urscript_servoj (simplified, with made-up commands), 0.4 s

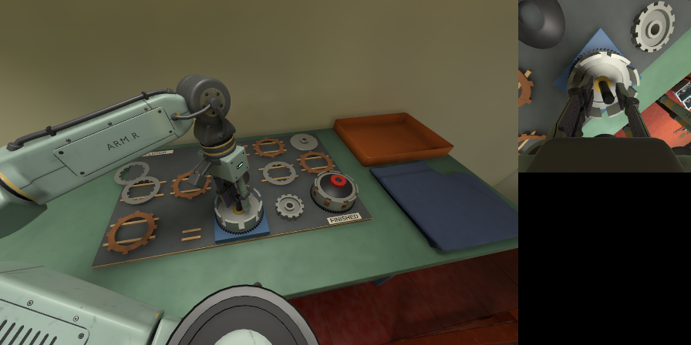R joints -73 107 67 130 -128 -92 -17, 522 -16 929, -13 -14 -98, -69 -70 19, 38. Torso joints 582. Base. Camera 236 -15 1313, 69 -13 -71, -18 -98 0
servoj([-1.2758, 1.8697, 1.1730, 2.2619, -2.2368, -1.6091, -0.3009])
rq_move(175)
set_torso([0.582])
set_base([0.000, 0.000, 0.0000])

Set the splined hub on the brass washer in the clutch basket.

servoj([-1.2300, 1.9436, 1.0758, 2.1902, -2.3247, -1.6702, -0.2866])
rq_move(78)
